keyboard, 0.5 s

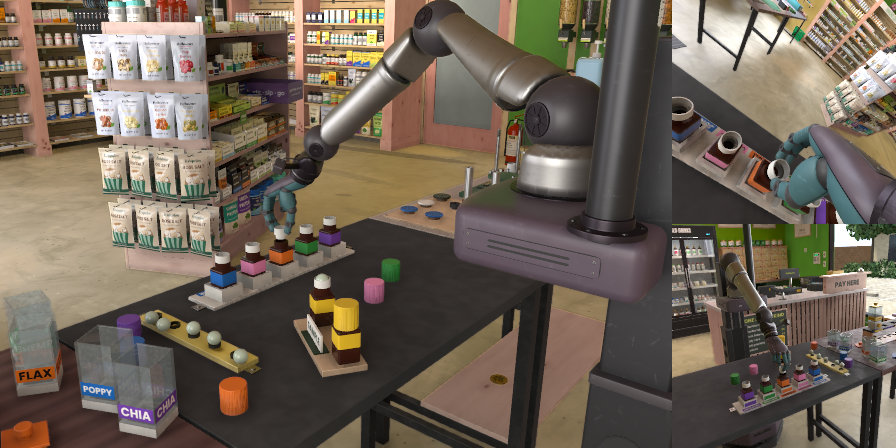R -126 461 1424, 0 100 -1, -76 0 65, 24, tips 15 26 124, 24 65 125, 7 66 125, -10 43 56, -22 42 51. Base. Camera 582, 0 30 95, 100 0 0

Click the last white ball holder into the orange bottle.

> a1 x14
